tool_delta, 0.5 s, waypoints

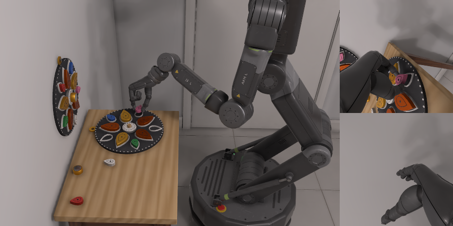R -152 374 1488, -80 19 -56, -59 -11 80, 96, tips 15 -12 123, 21 106 124, 4 106 125, -13 107 122, -28 104 102. L -122 884 1186, -13 92 -36, 94 0 -33, 10, tips 15 -28 124, 15 -62 125, 6 -44 63, -10 -42 56, -22 -42 51. Base. Camera 1685, 0 61 79, 100 0 0

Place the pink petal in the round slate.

R500501500500500500500 L498500501500500498490t502486496i502514496m500500500r500500500l501500500 B500500500
